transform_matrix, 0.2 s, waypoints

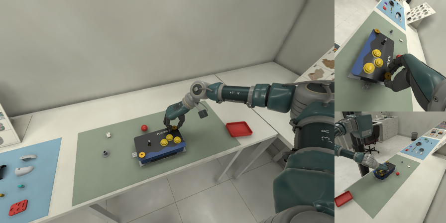R 513 -207 65, 0 0 -100, 24 97 0, 20, tips 15 28 125, 24 64 126, 6 61 126, -10 40 66, -21 39 60. Base. Head -20 46. Camera 129 -32 605, 65 -24 -72, -34 -94 0
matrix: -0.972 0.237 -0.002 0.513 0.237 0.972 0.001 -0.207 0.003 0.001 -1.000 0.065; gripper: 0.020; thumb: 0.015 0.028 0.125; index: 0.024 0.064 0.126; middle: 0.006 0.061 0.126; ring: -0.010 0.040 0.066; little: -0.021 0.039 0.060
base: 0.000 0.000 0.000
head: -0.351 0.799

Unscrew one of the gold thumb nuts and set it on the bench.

matrix: -0.976 0.220 -0.006 0.513 0.220 0.976 -0.006 -0.207 0.005 -0.007 -1.000 0.064; gripper: 0.003; thumb: 0.017 0.042 0.121; index: 0.023 0.055 0.124; middle: 0.006 0.056 0.123; ring: -0.010 0.040 0.063; little: -0.021 0.039 0.058
